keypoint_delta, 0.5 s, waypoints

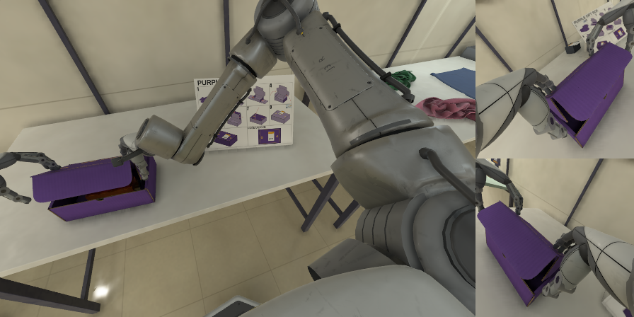R -314 428 384, -31 95 0, -65 -21 73, 86, tips 10 0 133, 25 103 135, 7 102 135, -12 102 131. L -556 428 317, 25 95 16, -19 21 -96, 87, tips 10 0 134, 25 -103 135, 6 -102 135, -12 -103 132. Base. Head -27 46. Camera 1386, 0 72 69, 100 0 0

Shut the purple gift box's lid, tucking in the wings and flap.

R504486497498487471531519490t500500501i500497501m500500500r500500500 L498486496519486475481519475t499499501i500504500r500500500 B499500500 E501500
